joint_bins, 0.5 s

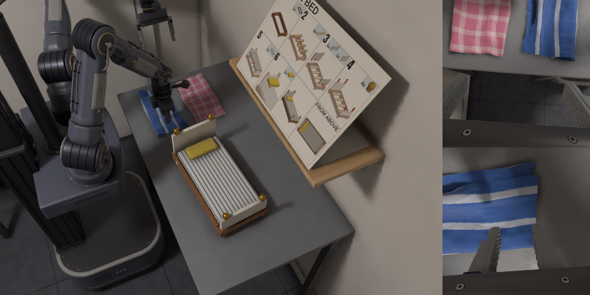R joints -59 48 -34 112 12 37 21, 368 -9 827, 0 0 -100, 1 -100 0, 35. L joints 67 48 80 93 -40 78 -72, 451 282 935, 0 -47 -88, -100 -1 0, 110. Torso joints 461. Base. Camera 138 -1022 2019, 25 54 -81, 91 -40 1

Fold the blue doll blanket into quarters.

135 137 133 127 131 119 126 82 128 128 128 128 128 128 128 255 128 128 128 128
